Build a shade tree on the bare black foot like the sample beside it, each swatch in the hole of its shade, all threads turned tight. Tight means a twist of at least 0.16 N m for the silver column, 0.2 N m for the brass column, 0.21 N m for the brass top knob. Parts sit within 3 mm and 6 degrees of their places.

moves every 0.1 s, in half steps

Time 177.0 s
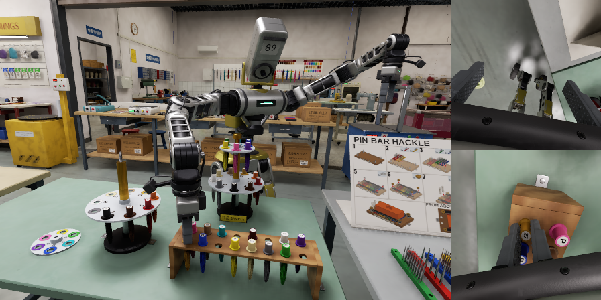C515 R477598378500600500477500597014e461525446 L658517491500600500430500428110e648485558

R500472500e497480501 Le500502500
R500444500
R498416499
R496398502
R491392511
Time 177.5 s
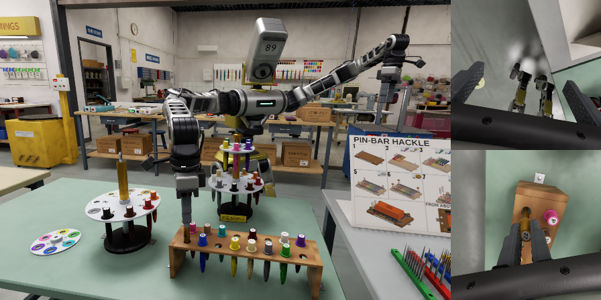C515 R476581378500600500477500597013e459518447 L658517491500600500430500428110e648486558

R481400524
R458428549
R438456575
R429474586
R429482590
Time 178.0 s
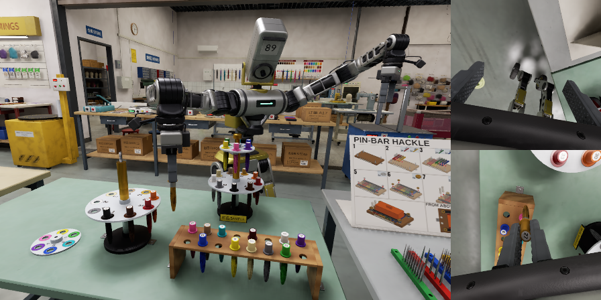C515 R464563393500600499477501597013e440516461 L658517491500600500430500428110e648486558

R429484590502500501500
R429484590
R427488589
R427494589
R432510585
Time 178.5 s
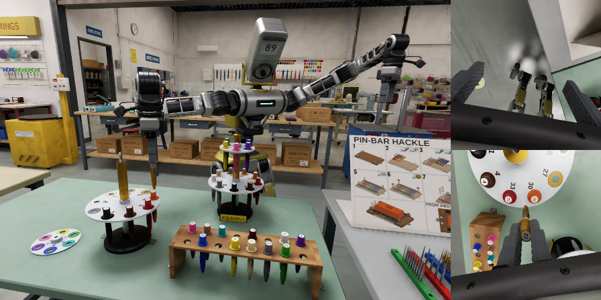C515 R445559418500600499477501597013e424529482 L658517491500600500430500428110e648486558

R441524574e472528581
R456528553e478506566
R473524533e485494547
R488514516
hold
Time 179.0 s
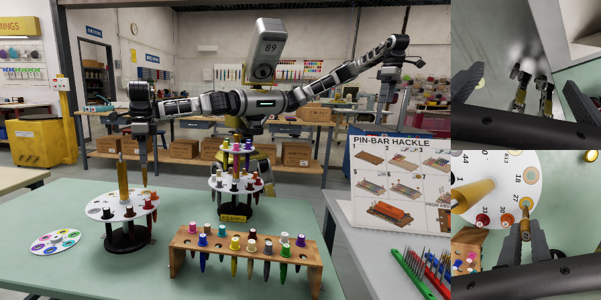C515 R434565431500600500476500597013e419532498 L658517491500600500430500428110e648486558

hold
R500504500
R501518498e497490510
R503536499e495484511
R502546501e496494514
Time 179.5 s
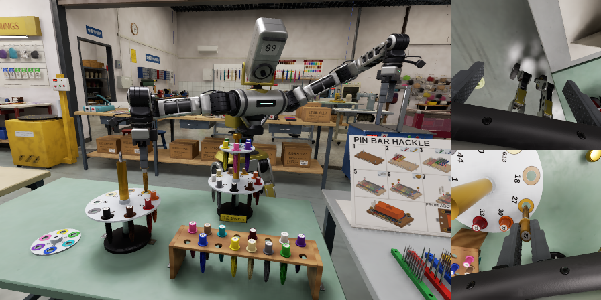C515 R435570431500600500477500597013e419531499 L658517491500600500430500428110e648486558

R500554500e498504511
R498568499e499506509
R498578499e498504511
R499568502e500504504
R499548502
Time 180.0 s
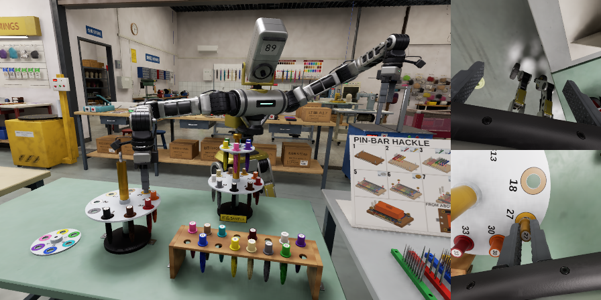C515 R434588431500600500476500597013e418532501 L658517491500600500430500428110e647486558

R500524500
hold
R500500500
hold
R500500500500500500516
hold
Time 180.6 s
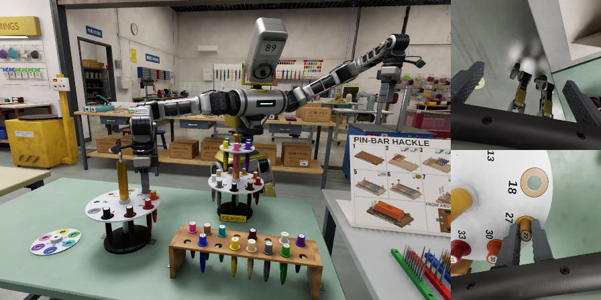C515 R434590431500600500477500597029e418532501 L658517491500600500430500428110e648486558

hold
hold
R500494500
R501470498
R506444494500502500500
R528436477500512500500
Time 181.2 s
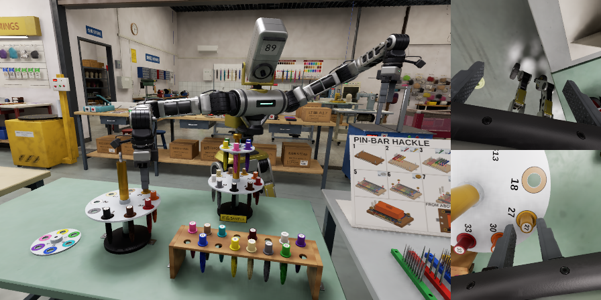C515 R435586431500600500477500597029e418531500 L658517491500600500430500428110e648486558

R554444458500522500500
R579470436500532500500e524486419
R595494424500540500500
R601506419500542500500
R600510420500542500500
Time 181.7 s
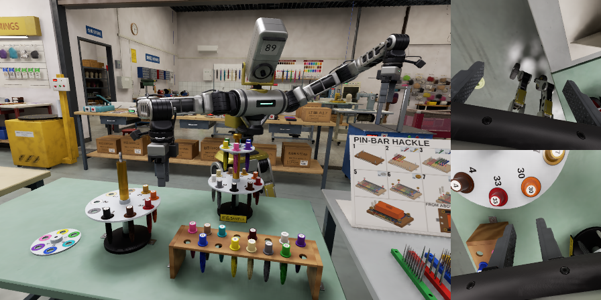C515 R456577413500600500508500600029e426525478 L658517491501600500430500428110e648486558

R600508420498542499500
R600508420498542499500
R599510422500542500500
R594514426500540500500e592482425
R567534447497528501500
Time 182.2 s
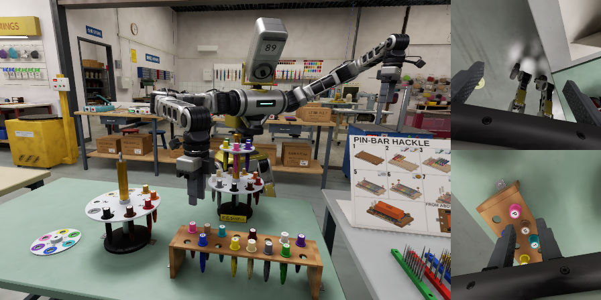C515 R484580391500600501546499589029e448519454 L658517491501600500430500428110e648486558

R535554470497516501500
R510562487
R500558496
R500552500
R500544500
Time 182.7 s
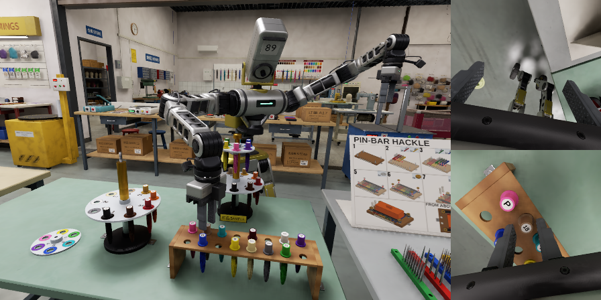C515 R488595387500600500552500585029e455523449 L658517491500600500430500428110e648486558

R500526500
hold
R500500500
hold
R500500500500500500483
